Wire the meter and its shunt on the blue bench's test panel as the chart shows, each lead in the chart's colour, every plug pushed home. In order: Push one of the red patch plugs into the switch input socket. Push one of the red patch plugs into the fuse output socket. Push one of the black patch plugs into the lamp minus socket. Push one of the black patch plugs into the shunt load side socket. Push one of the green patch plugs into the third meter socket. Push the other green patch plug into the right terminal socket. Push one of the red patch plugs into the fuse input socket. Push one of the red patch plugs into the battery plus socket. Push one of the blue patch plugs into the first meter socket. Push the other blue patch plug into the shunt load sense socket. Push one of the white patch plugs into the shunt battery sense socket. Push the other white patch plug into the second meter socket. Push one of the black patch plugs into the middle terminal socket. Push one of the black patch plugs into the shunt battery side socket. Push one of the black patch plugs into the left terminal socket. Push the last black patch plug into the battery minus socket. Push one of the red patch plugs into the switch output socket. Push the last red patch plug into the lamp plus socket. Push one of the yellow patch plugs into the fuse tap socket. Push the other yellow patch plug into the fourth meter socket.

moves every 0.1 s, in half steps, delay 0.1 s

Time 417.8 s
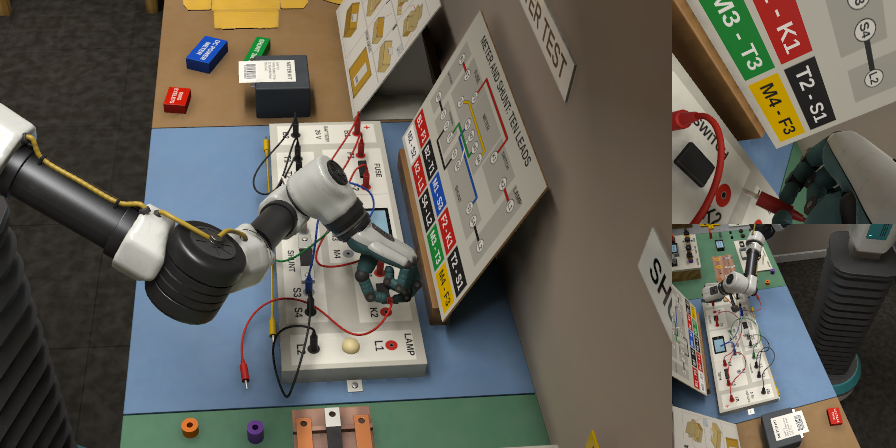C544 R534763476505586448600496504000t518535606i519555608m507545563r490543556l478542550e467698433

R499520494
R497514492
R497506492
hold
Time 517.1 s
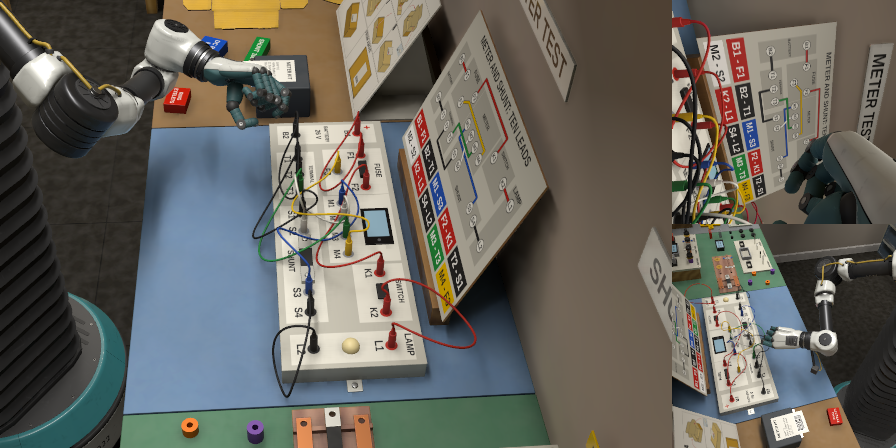C544 R480739560540558429591464521014t517527606i518567608m506543575r490540566l478539560e414703514

R451482528503490498500
R474488519502496499500
hold
hold
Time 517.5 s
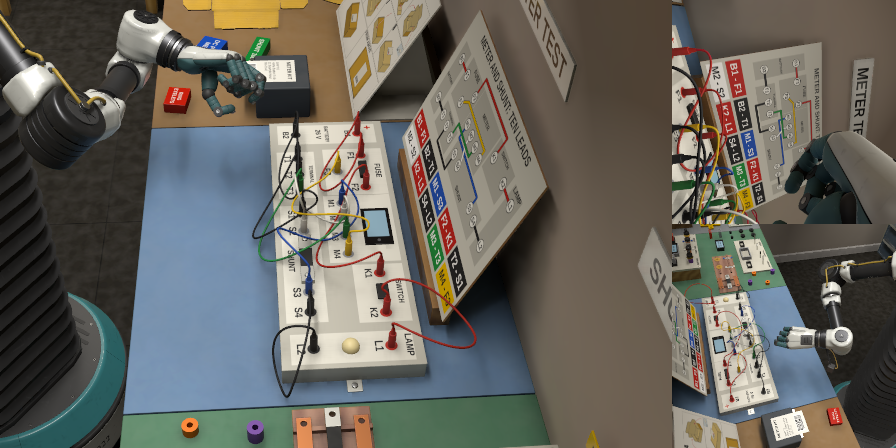C544 R472737564545559433589462525014t517527606i518567608m506543575r490540566l478539560e409707513

R499498503
hold
hold
hold
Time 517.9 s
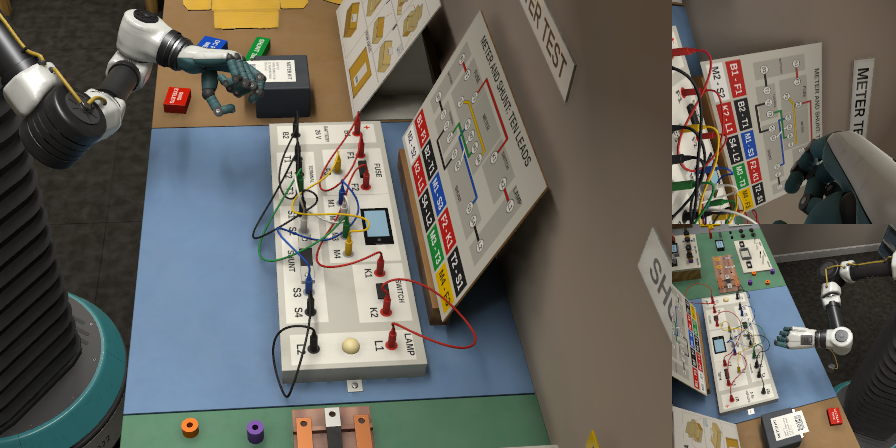C544 R472736564545559433589462525014t517527606i518567608m506543575r490540566l478539560e410707513

hold
R499500506
R499502506
R499502506
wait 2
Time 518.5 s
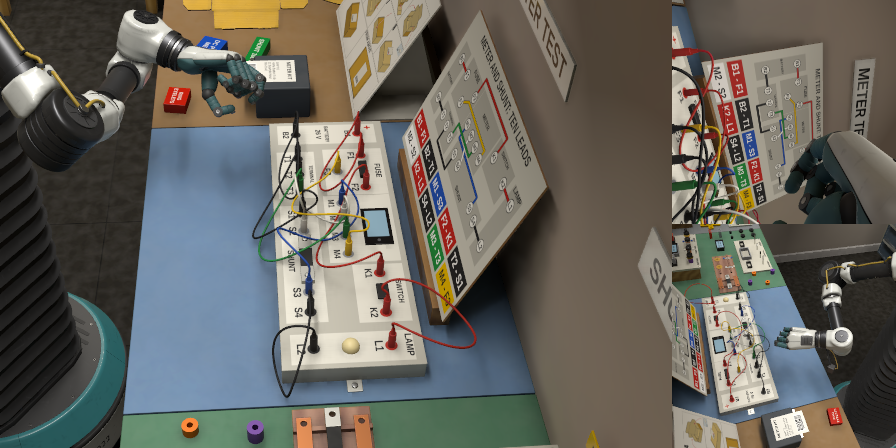C544 R472737564545559433589462525014t517527606i518567608m506543575r490540566l478539560e408709514

hold
hold
hold
hold
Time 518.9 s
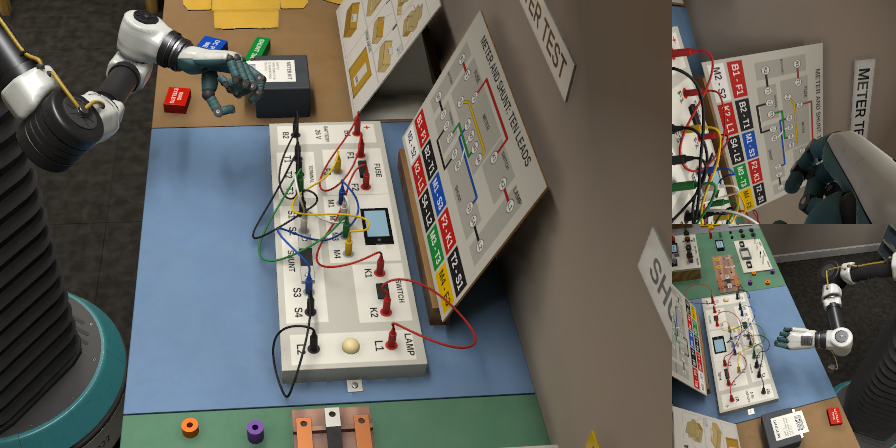C544 R472737564545559433589462525014t517527606i518567608m506543575r490540566l478539560e408709514

hold
hold
hold
hold
